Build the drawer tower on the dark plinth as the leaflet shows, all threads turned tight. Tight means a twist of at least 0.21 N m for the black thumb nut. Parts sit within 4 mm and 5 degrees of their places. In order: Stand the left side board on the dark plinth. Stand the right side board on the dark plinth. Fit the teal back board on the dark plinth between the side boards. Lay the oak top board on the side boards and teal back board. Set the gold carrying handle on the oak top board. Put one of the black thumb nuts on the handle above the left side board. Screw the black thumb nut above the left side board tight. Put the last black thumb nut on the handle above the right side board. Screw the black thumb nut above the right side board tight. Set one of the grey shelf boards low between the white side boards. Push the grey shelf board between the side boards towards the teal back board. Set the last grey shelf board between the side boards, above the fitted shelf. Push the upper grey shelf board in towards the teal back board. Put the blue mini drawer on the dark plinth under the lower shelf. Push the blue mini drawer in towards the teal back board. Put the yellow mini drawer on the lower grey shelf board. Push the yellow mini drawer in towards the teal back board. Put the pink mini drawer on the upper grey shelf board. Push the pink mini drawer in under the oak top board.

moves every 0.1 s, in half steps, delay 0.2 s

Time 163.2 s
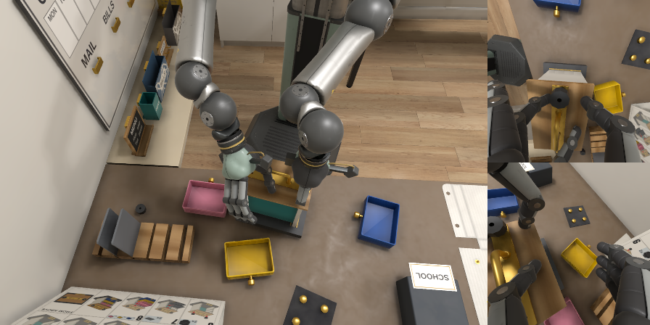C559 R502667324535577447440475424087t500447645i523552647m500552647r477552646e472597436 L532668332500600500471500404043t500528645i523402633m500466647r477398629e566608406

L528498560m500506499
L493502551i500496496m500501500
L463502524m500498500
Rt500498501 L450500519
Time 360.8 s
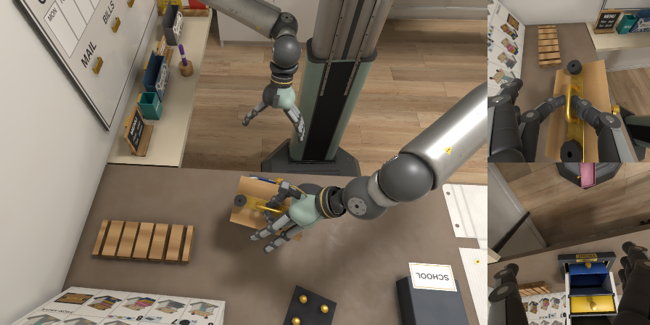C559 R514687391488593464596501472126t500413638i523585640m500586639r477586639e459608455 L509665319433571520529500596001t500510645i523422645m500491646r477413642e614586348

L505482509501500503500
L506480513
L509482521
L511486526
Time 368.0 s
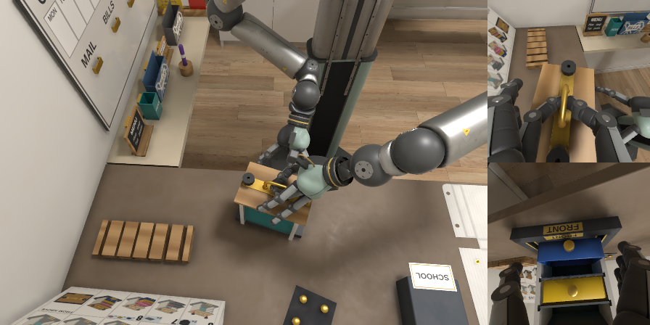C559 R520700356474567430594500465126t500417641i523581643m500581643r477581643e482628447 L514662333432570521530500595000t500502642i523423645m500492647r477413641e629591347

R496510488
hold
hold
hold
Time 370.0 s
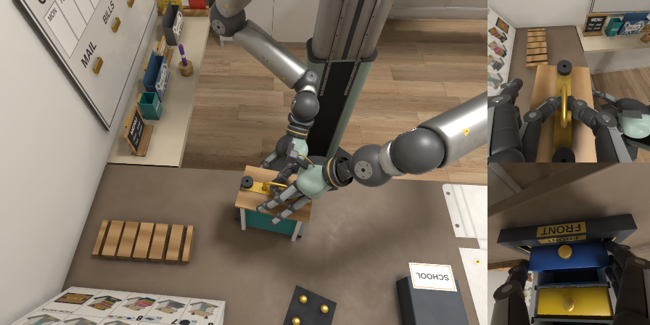C559 R519703352472567431593501463121t500428646i523565647m500567647r477567646e484630444 L513662333432570521530500595000t500502642i523423645m500492647r477413641e629591347

R496500505499496497500 L501494503499496502500
R495500507499496497500 L503494503498496499500
R497500507498494499500 L503494503498496499500
R497500507498494499500 L503494503500496500500
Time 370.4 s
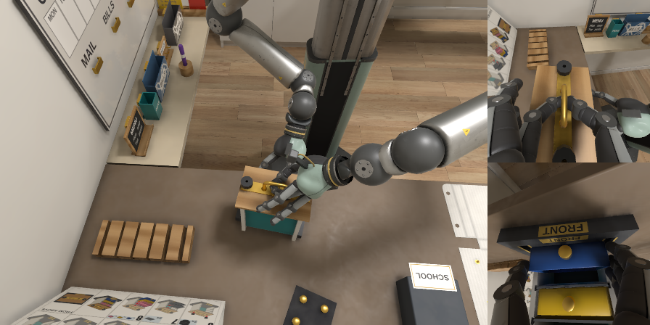C559 R518703353475567430594501466121t500428646i523564647m500567647r477567646e481628445 L513662334432570520528500596000t500502642i523423645m500492647r477413641e630592348

R497500507 L502494501500496500500
R498500506499498497500 L502494501
R499500504498498499500 L501494503499498502500
R500500504500498500500
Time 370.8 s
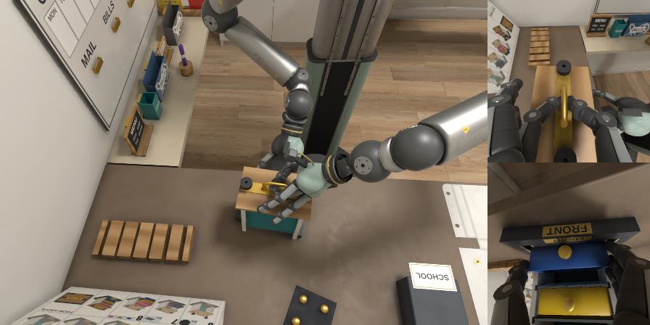C559 R517703353477567429595500469121t500428646i523564647m500567647r477567646e478627445 L513662334432571518525500597000t500502642i523423645m500492647r477413641e630592348

R501500503
hold
Rt500527506r500481503
L504494501
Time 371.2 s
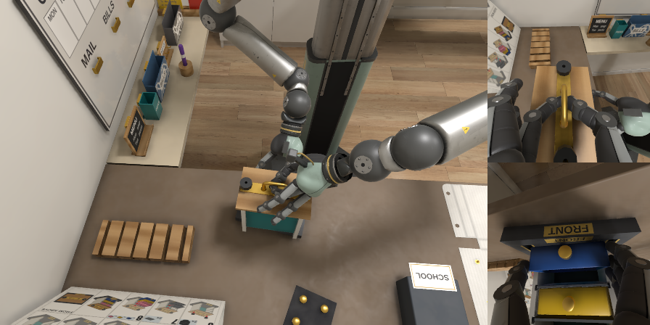C559 R517703354477567429596501470121t500428646i523564647m500567647r477567646e477626445 L513662334431570518525500597000t500502642i523423645m500492647r477413641e631593348

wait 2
R503500503
R503500503498502499500
R505500504499504497500 L504492501500502500500
R505498504499504497500
R506498502500506500500 L502494501498504499500
R507498503500506500500t500527506i500488502m500485502r500480503
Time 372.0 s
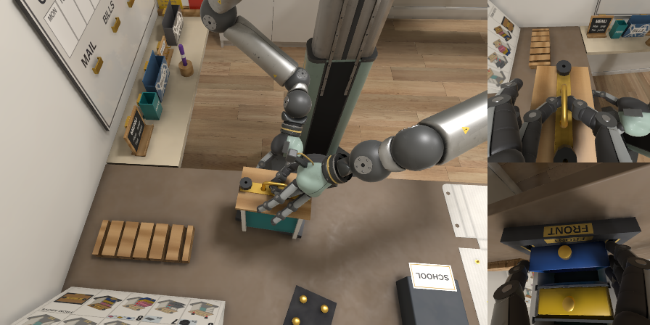C559 R517703354477566429595500469121t500428646i523564647m500567647r477567646e478627445 L513662334431570518525500597000t500502642i523423645m500492647r477413641e630592348

R507498505499506497500 L504492501499502502500
R505498504498506499500 L504492501499502502500
L504492501500502500500
R504498501 L504492501500502500500
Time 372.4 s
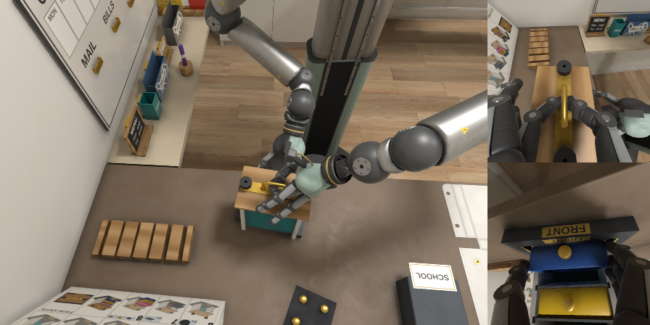C559 R518703354474567430594500465121t500427646i523564647m500567646r477567646e482628446 L513662334432570520528500596000t500502642i523423645m500492647r477413641e630592348

hold
Ri500486503m500483503r500491502
Rt500525506r500494501
R503498503
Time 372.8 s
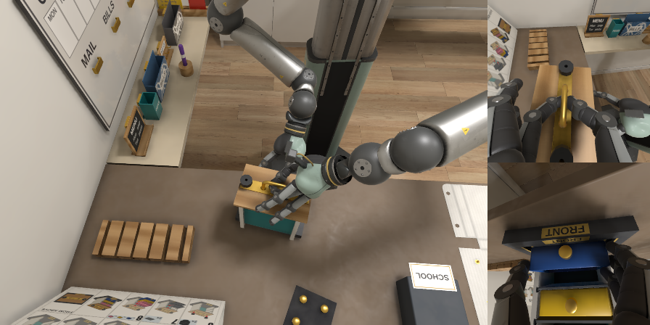C559 R518703354473566430593501464121t500428646i523565646m500567646r477559648e482629446 L513661333432570520529500596000t500502642i523423645m500492647r477413641e629591347

hold
L503496503
hold
hold
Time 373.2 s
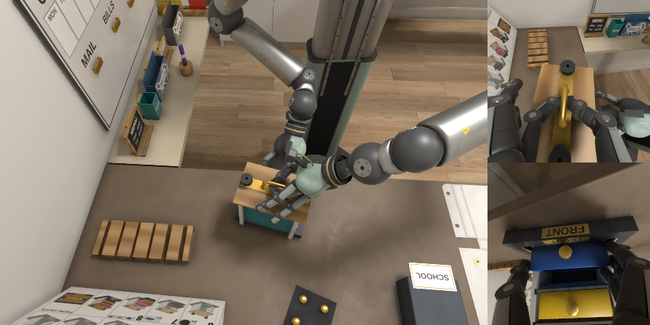C559 R518703354473566430593501464121t500428646i523565647m500568646r477559648e482629446 L513661334432570520529500596000t500502642i523423645m500492647r477413641e629591347

hold
hold
hold
hold
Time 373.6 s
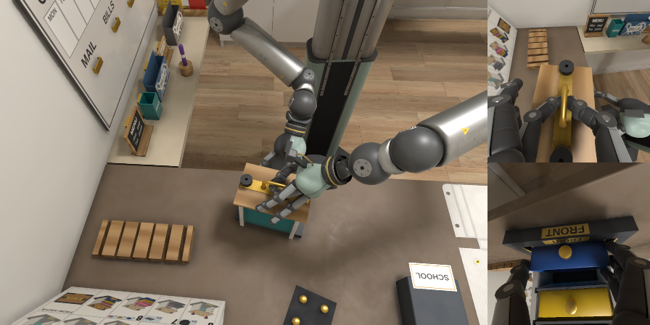C559 R518703354473566430593501464121t500428646i523565647m500568646r477559648e482629446 L513661334432570520529500596000t500502642i523423645m500492647r477413641e629591347

hold
hold
hold
R502498501501502498500
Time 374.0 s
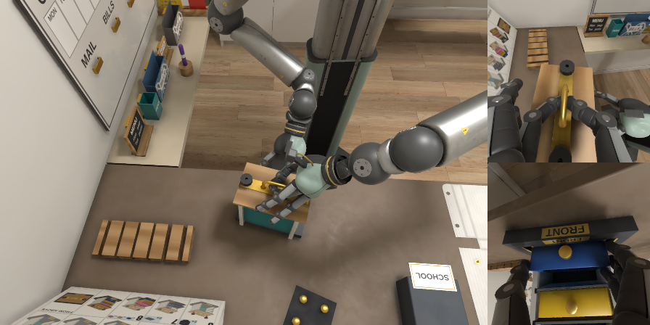C559 R518703354473566430593501464121t500428646i523565647m500568646r477559648e482629446 L513661334432570520529500596000t500502642i523423645m500492647r477413641e629591347

hold
R502498501498502499500i500485502m500482503
hold
hold
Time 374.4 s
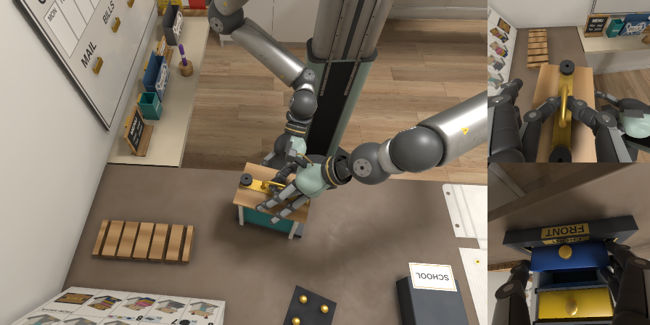C559 R518703354472567431593500463121t500429646i523565647m500568646r477560648e483629446 L513661334432570520529500596000t500502642i523423645m500492647r477413641e629591347

hold
Rt500523505i500486502
R501500503t500511503i500494501m500492502r500497500
R500500504499500502500t500499500i500501500m500501500r500501500
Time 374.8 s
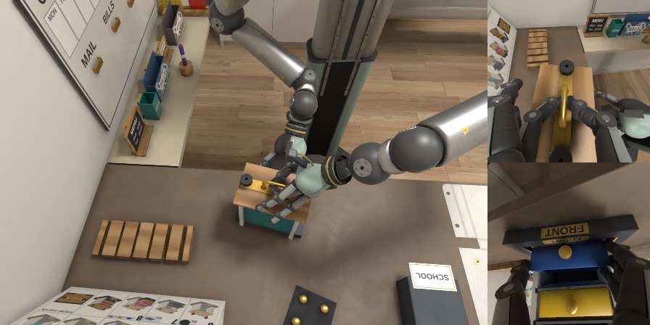C559 R518703354472566431593500463121t500429646i523564647m500567646r477559648e483629446 L513661334432570520529500596000t500502642i523423645m500492647r477413641e629591347

hold
Rt500499500
Ri500501500m500501500r500501500
Rt500499499r500502500
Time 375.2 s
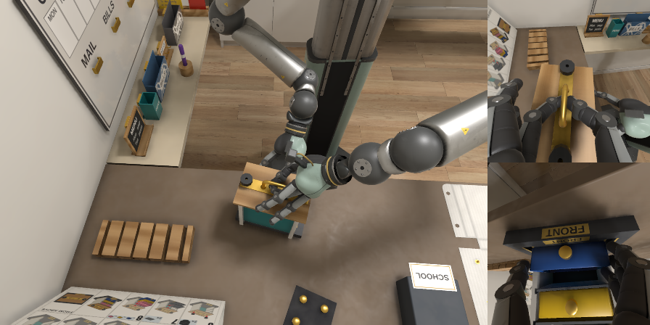C559 R518703354472566430593501463125t500426646i523566646m500569646r477561648e483629446 L513661334432570520529500596000t500502642i523423645m500492647r477413641e629591347

Rt500495497i500504500m500506500r500506500
Rt500490495i500514497m500509498r500517497
Rt500487493i500516495m500511496r500524492
R505496504t500490494i500511496r500522491
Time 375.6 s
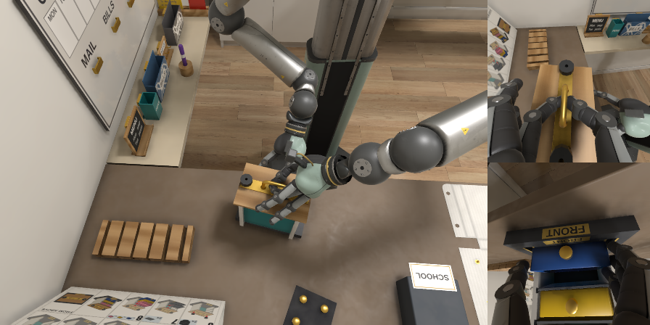C559 R518703354472566430593500462126t500424644i523570646m500574646r477564648e483629446 L513661334432570520529500596000t500502642i523423645m500492647r477413641e629591347

R509486516r500508495
R514476531t500498499i500501499r500500499
R518468548505500498500t500501500m500501499r500497501
R521464556510498497500t500502501e507486548
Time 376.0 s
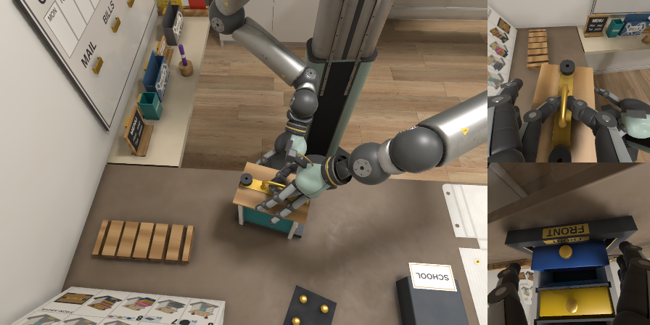C559 R519701356472566431593500463126t500414639i523583642m500582642r477585640e483629448 L513661333432570520529500596000t500502642i523423645m500492647r477413641e629591347

R516468552515496495500e499484545 L503494503
R511476543521496491500e486482525 L504494506
R507480537525496491500 L506494507
R506482535527494491500 L506496507
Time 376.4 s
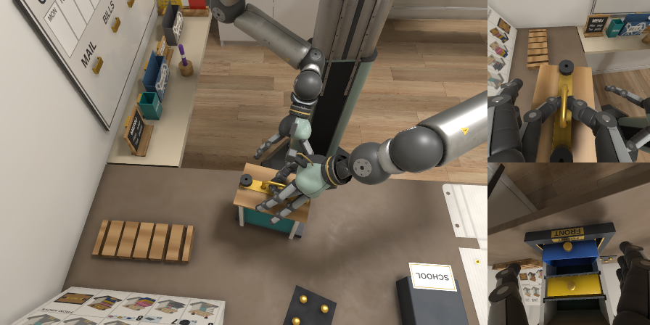C559 R522695367476573437594501465126t500415639i523583642m500583641r477583641e482625456 L513661334432570520529500596000t500502642i523423645m500492647r477413641e629591347

R506482533525494491500 L506496511
R507484531523496492500 L507494514500502500500
R507486526518496492500 L507494516
R505488519513496494500 L509494516
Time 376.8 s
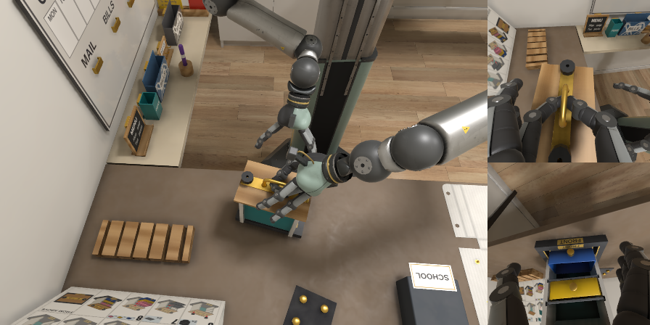C559 R523691375484586451595500469126t500415639i523583642m500583641r477583641e478622458 L513661336432570521529500596000t500502642i523423645m500492647r477413641e631592348

R505494510 L509496516
L507494516
L507494514499502502500
L507496514
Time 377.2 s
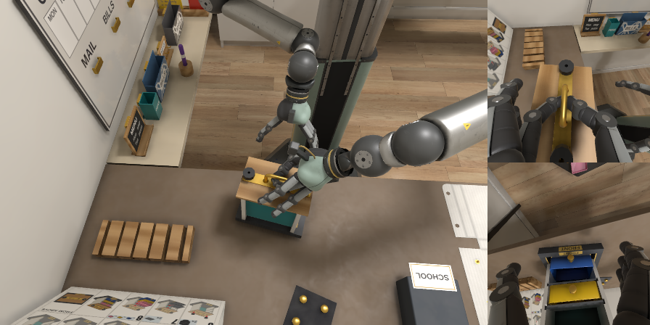C559 R524690378488590458596499471126t500415639i523583642m500583641r477583641e476621458 L514661338432571521530500596000t500502642i523423645m500492647r477413641e632593348

R501498503 L507496514
L506496511
L505494509
Le500494496
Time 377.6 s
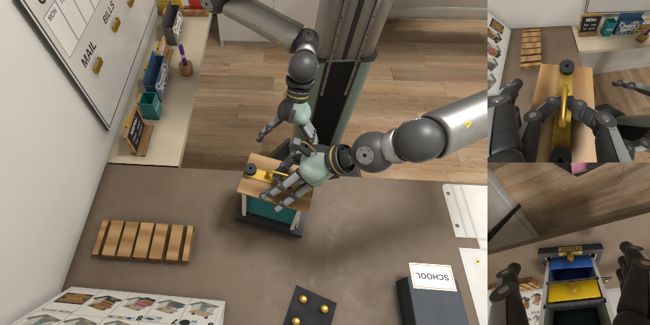C559 R524690378488590458596499471126t500415639i523583642m500583641r477583641e476621458 L515661341432570522530500595000t500502642i523423645m500492647r477413641e634594349

L503494503
hold
hold
hold
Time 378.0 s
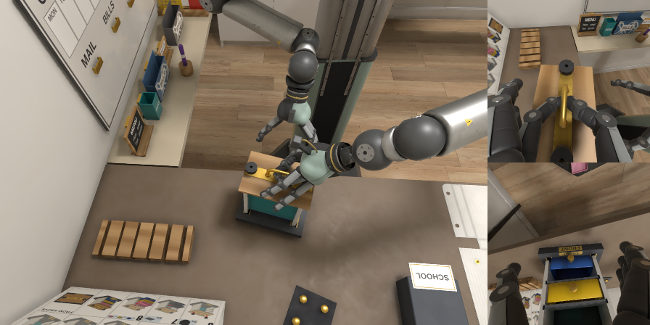C559 R524690378488590458596499471126t500415639i523583642m500583641r477583641e476621458 L516661342432570522530500595000t500502642i523423645m500492647r477413641e635593348

hold
hold
hold
hold
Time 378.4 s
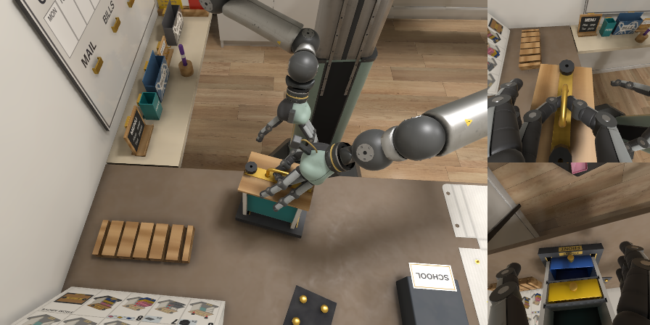C559 R524690378488590458596499471126t500415639i523583642m500583641r477583641e476621458 L516661342432570522530500595000t500502642i523423645m500492647r477413641e635593348

hold
hold
hold
hold
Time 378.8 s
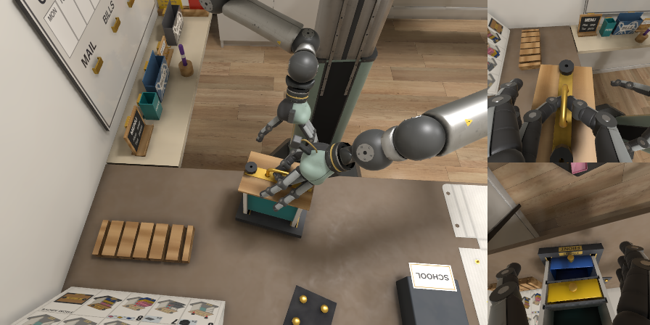C559 R524690378488590458596499470126t500415639i523583642m500583641r477583641e476621458 L516661342432570522530500595000t500502642i523423645m500492647r477413641e635593348

hold
L504498501
L504502501
L505502504
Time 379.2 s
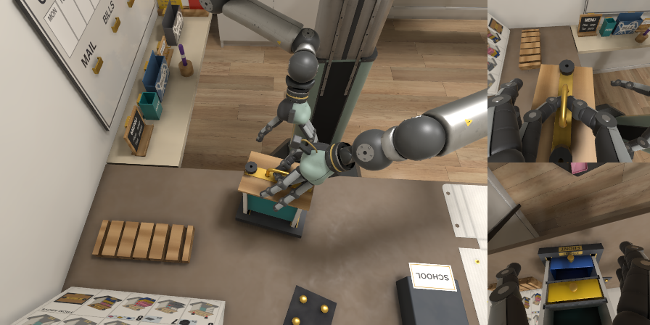C559 R524690378488590458596499470126t500415639i523583642m500583641r477583641e476621458 L516661342432570522530500595000t500502642i523423645m500492647r477413641e635593348

L504502506
L505500509498500499500
L506500513
L505498515
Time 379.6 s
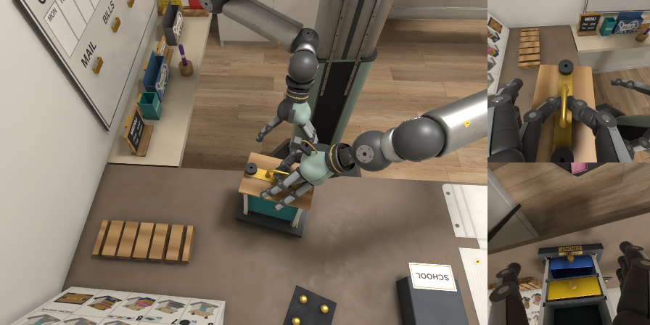C559 R524690378488590458596499470126t500415639i523583642m500583641r477583641e476621458 L516663342432570522530500595000t500502642i523423645m500492647r477413641e635594349

L507498516
L507496514
L506496513
L504496512
